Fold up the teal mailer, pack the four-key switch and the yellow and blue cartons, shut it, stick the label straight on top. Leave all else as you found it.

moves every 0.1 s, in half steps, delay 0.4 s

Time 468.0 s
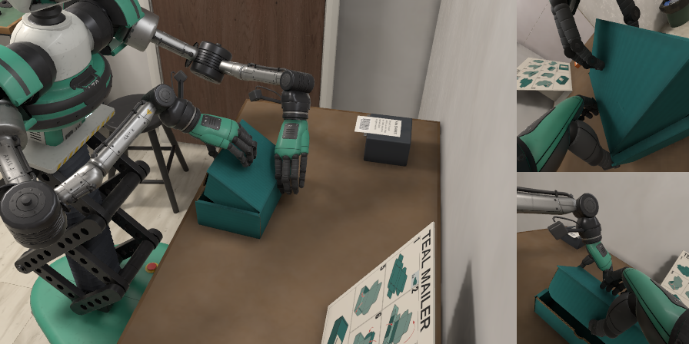C539 R482684490525595517596477486058t514510624i521581625m504584625r487584621l473582609e397661416 L515704496513599496528500596085t514503624i521405625m504403625r487403622l473406607e464673580

R490524503498500480500t500504500i500499500m500499500l500500501 Lt503501500
R492520503499500486500t500501500i500502500m500501500l500504500
R494518502499500490500t500498500i500503500m500502500l500506500
R494516502499500492500t500498500i500503500l500505500
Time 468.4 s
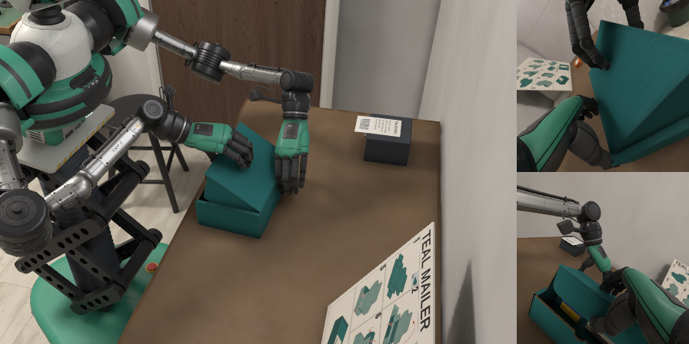C539 R481687490541590516591460490050t515514624i521578625m504580625r487583621l473578609e391665414 L515704496513599496528500596084t514502624i521403625m504403625r487403622l473406607e464672580

R496510502t500499500i500503500m500501500l500503500
Lt502501500
Ri500501500
Ri500499500
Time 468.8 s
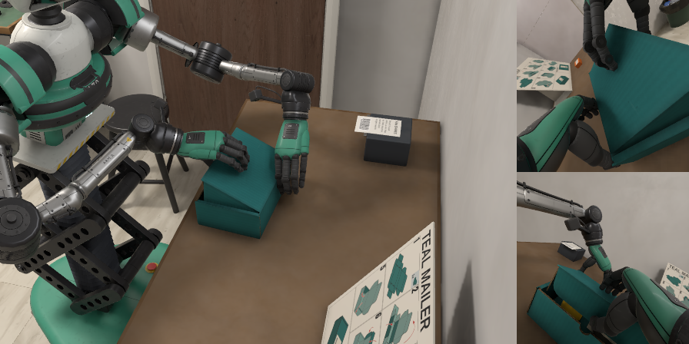C539 R480691491550585515587451490054t515512624i521580625m504581625r487583621l473582609e387668414 L515704496513599496528500596085t515503624i521403625m504403625r487403622l473406607e464672580

R502502500500502502500t500498500i500502500m500503500r500503500l500503500
R498498496501504512500t500493500i500506500m500508500r500506500l500506499
R493494492502506524500t500492500m500509500r500506500 L498500500i501500500
R491492493500508530500t499492500m500505500
R489492493500508530500m501500500e528476502 Lt499500500i499501500
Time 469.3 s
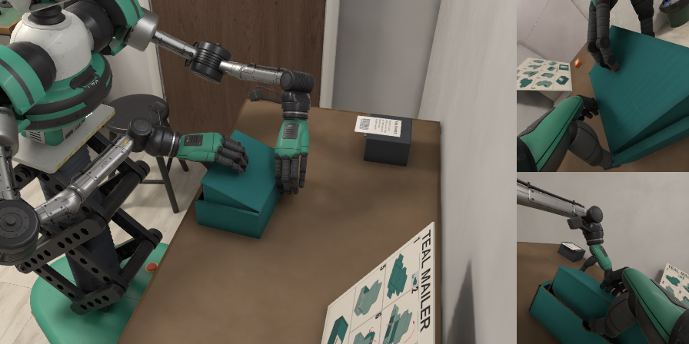C539 R479692491551585515586450490057t515511624i521582625m504583625r487583621l473585609e387668414 L515704496513599496528500596085t515503624i521403625m504403625r487403622l473406607e464672580

R489492491500506530500t498496500m500498500 Lt498500500
R487494493500506530500t499498500i500503500m499500500r500503500l500504499
R488504499496508524500m499500500
R490512505491510515500t500501500i500503500
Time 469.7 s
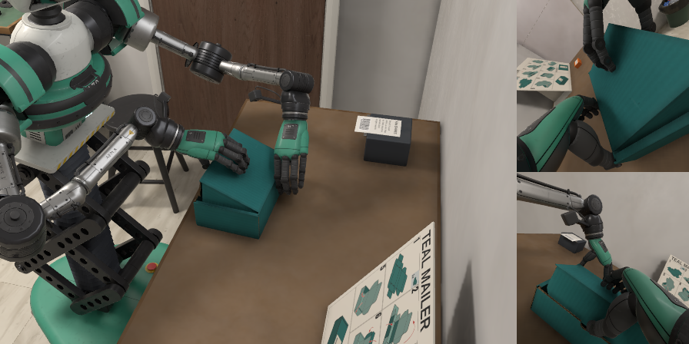C539 R477690490534593514593468485073t515503624i521589625m504592625r487589621l473590608e392665415 L514704496513599496528500596086t517503624i522403625m504403625r487403622l473406607e464672580

R490516507487510511500m499497500
R490516507487510511500m499495500
R490518507491506509500i500499500
R492520505494502506500m500494501
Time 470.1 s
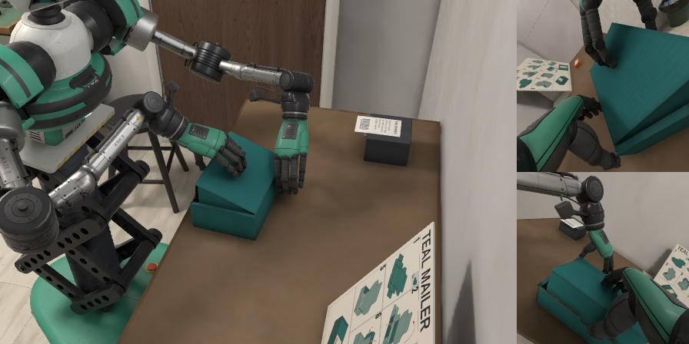C539 R474691489519598510596483480078t515501624i521592625m504595625r487592621l473594607e398663417 L514704496513599496528500596085t515504624i521403625m504403625r487403622l473406607e464672580

R492522503496500506500m500493501
R492518503498500506500
R496512502m500495500
hold
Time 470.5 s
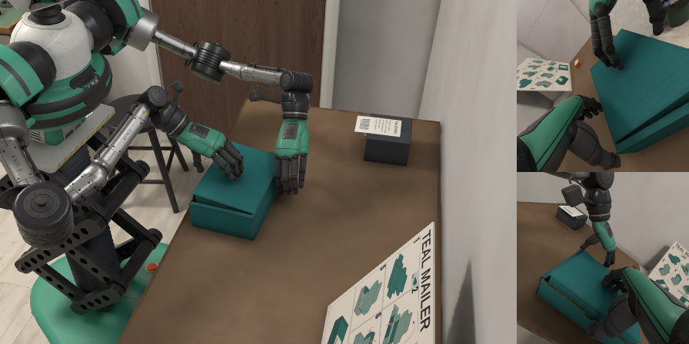C539 R472694490514599502596487477076t515502624i521592625m504594625r487592621l473594607e402664420 L514704496513599496528500596085t515503624i521403625m504403625r487403622l473406607e464672580

R498506502500500502500
hold
R498506502
hold
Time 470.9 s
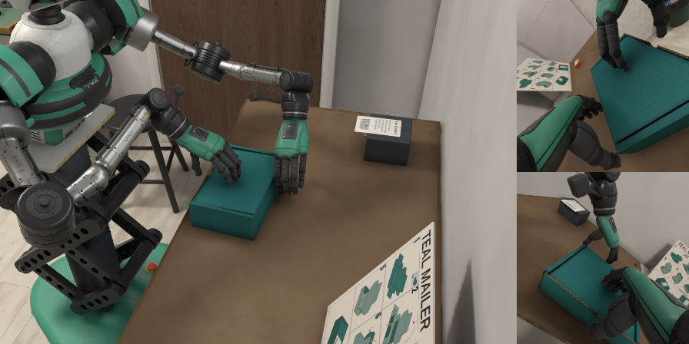C539 R472696490512599501597488477075t515502624i521592625m504592625r487592621l473594607e402664421 L514704496513599496528500596085t515503624i521403625m504403625r487403622l473406607e464672580

hold
Rm501495501 Li499500500m500501500
Lt500502500i498497500m500514498r500507500l499498499
Rm501494501 Lt500505500i496494500m500540483r500531493l501517503
Lt500507499i495493499m501547464r502552471l505545492
Lt500506499i496495499m502536454r503547449l506555466
Rm501494500 Lt500504499l503534453
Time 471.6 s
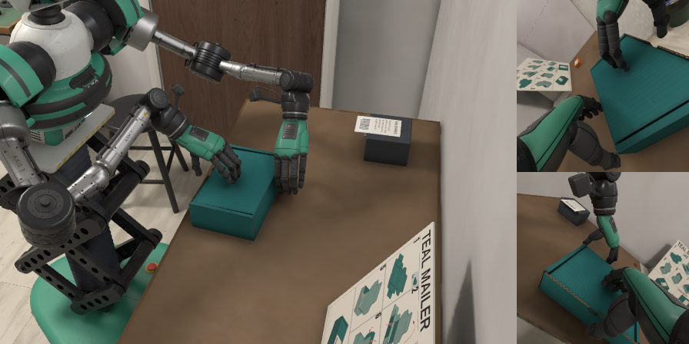C539 R472696490512599500597488477075t515502624i521592625m503592625r487592621l473594607e403665421 L514704496513599496528500596085t515504624i521403625m504404625r487403622l473406607e464672580

Lr501506476l501511465
Lm500501495l500499483
Lm500500498r500500495l501500494
R498482500 L502484500t500495501i499505501r500499496l501499496
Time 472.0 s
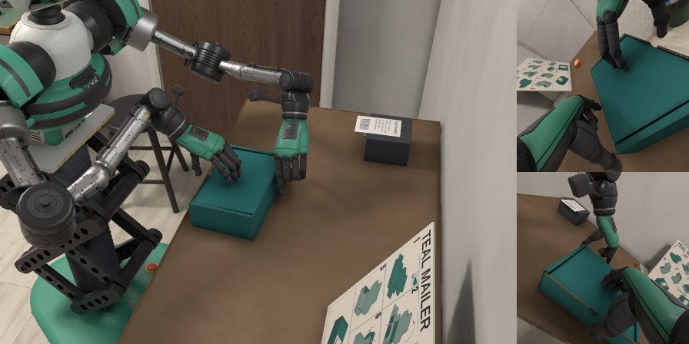C539 R472696490512599500597488477075t515502624i521592625m504592625r487592621l473594607e403665421 L514704496513599496528500596071t515511623i516396624m506455584r490459583l478459588e464672580

R498440496e514472495 L506456500t500489501i499511501
R500414476500498502500t500505500i500494500m500496500r500494500l500489502e503458482 L506428506t500488501i500512500
R496422444498494502500t500511500i500488500m499493500r500488500l500484502e473456464 L505412518t500487500
R492438418498494502500t500512500i500488500m499488500r500488500l500485501e446460452 L506414526498496498500t500488500i500507499
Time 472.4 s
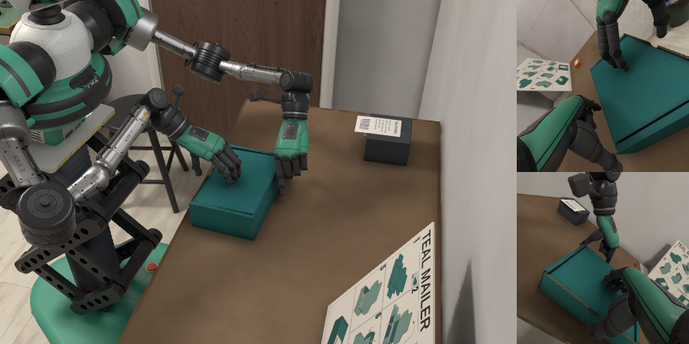C539 R472696490512599500597489477074t515502624i521592625m504591625r487592621l473594607e403664421 L514704496513599496528500596071t515512623i515397624m506456575r490460568l479462561e464672580

R491448406498494502500t500511500i500488500m500488500r500488500l500490500e430464449 L508432529494492496500t500487500i500511500
R496456400498494502500t500510500i500493500m500495500r500494500l500496500e424464456 L513454533486486495500t500487500i500513500
R500464400498494502500t500508500i500495500m500496500r500495500l500497500 L517480535479478492500t500489500i500513500
R504474397498496500500t500503500i500496500r500496500 L519496535477474490500t500490500i500511500
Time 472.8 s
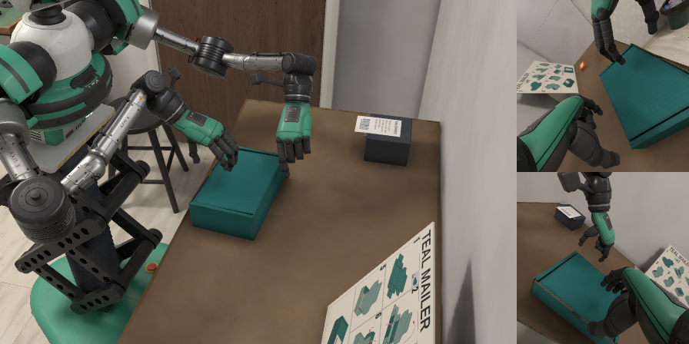C539 R471681482510599500597490480059t515509624i521583625m504583625r487584621l473581609e398655414 L516688498514599496528500596049t515497624i515410625m506456574r490460566l479461560e467666581

R508482395498498498500t500499500i499500500m500499500 L521500535477474490500t500492500i500505500
R512490391498500496500t500504499i500497499m500498499 L521500533475474490500t500498500i500504500
R516494390500502496500t500502500i500499500m500499500 L519502533475474490500t500498500
R516496390500502496500t500504500i500498500 L519502533475474490500i500504500r500500499
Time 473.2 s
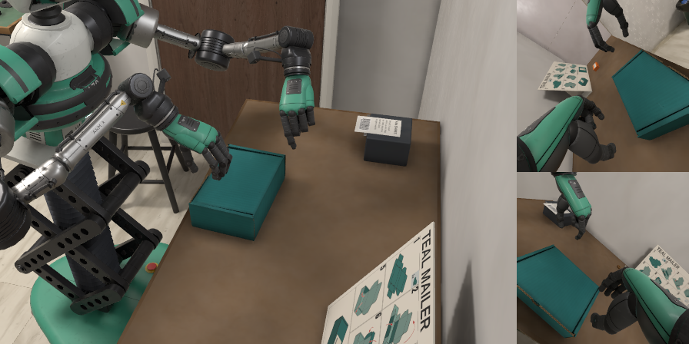C539 R470672461509600499598491484038t515520625i521574625m504573625r487575621l473575609e382649406 L519680505520597487516510598027t515482624i515425625m506456574r490460566l479461560e464670592

R516494390500500496500t500504499i500498500m500499500 L521502533475472490500t500495499i500506499m500500497r500500497l500500497
R511496415500500496500t500499500i500500501m501500500 L519500533475472490500t500499500i500501500m501500500r500500499l500501500
R505498460t500499500i500501500m500501500 L519500533477474490500m500500501r500500501l500500501
Ri500501500m500501500 L519502533477474488500
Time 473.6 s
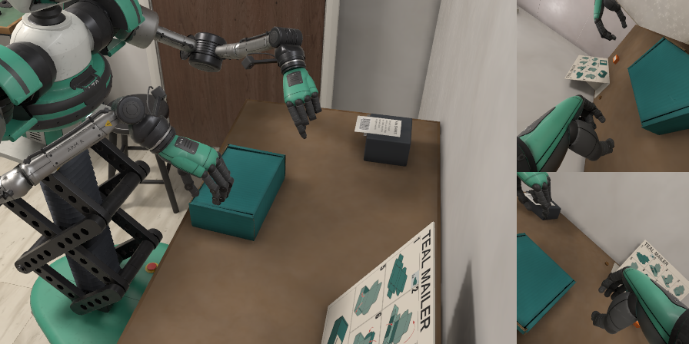C539 R473670438512599498598488484034t515522624i521572625m504571625r488572621l473574609e369645403 L524680512531592475498527596020t515478624i515430625m506456574r490460566l479461560e457677602

R500500502 L521502533475472488500r500500501
L519502533475472490500
L518502531475474490500
L518502529477474490500
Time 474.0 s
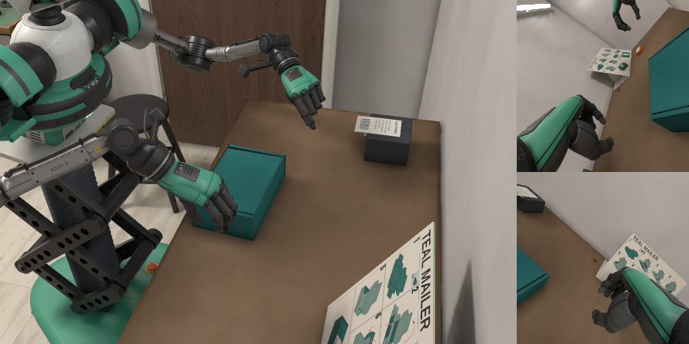C539 R475669424514599498598486484034t515523624i521571625m504572625r488572621l473574609e365644403 L528680518544583466482545588017t515476624i515431625m506457574r490460566l479461559e448682610

L520502529477472488500
L520502529475472488500
L518500531475472490500
L518500531477472490500
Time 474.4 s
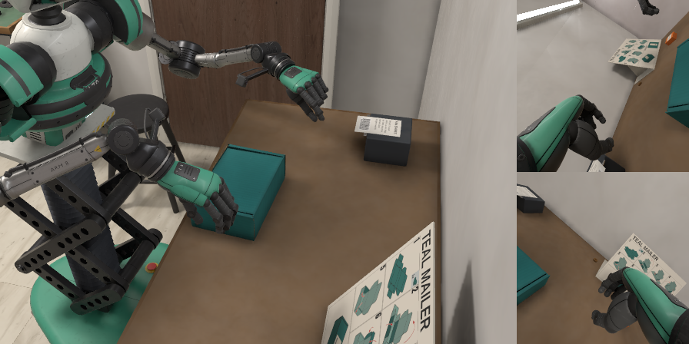C539 R475669424514599498598486484034t515523624i521571625m504572625r488572621l473574609e366644403 L533680525557573462470562573017t515476624i515431625m506457574r490460566l479461560e439689612

L520502529477472488500
L520502529477472488500
L520502529477472490500
L520502527477474490500
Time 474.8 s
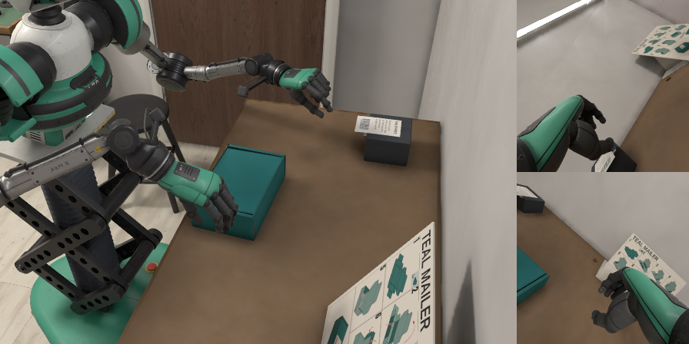C539 R475669424514599498598486484034t515523624i521571625m504572625r488572621l473574609e366644403 L538679532570561463463576553017t515476624i515431625m506457574r490460566l479461560e429698605

L520500527475472488500
L520510525477474490500
L519526519481478491500
L519552513488486495500
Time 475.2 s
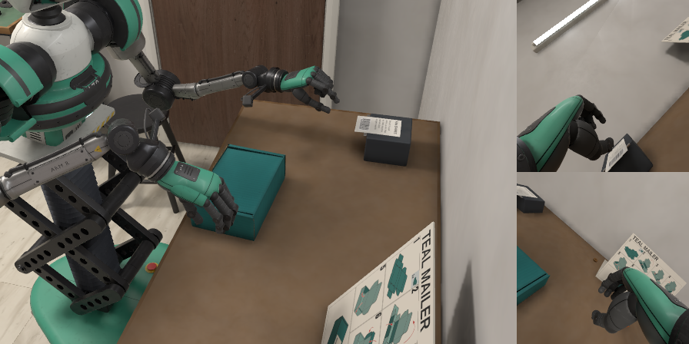C539 R475669424514599498598486484034t515523624i521571625m504572625r488572621l473574609e366644403 L542679538581549468461586531017t515476624i515431625m506457574r490460566l479461560e421705592

L518580503
L512576499
L506540500500498500500
hold
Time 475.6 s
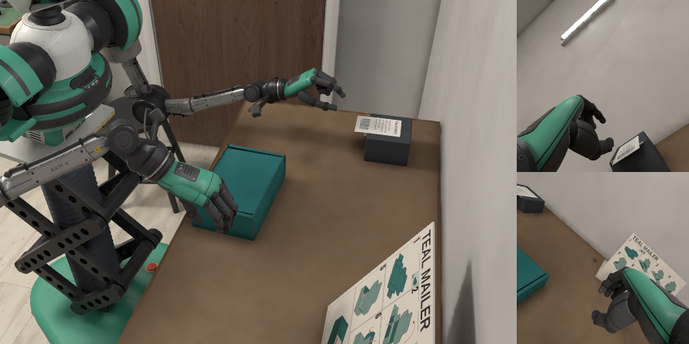C539 R475669424514599498598486484034t515523624i521571625m504572625r488572621l473574609e366644403 L547683543589538476463592511017t515476624i515431625m506457574r490460566l479461560e417707581

hold
hold
hold
hold
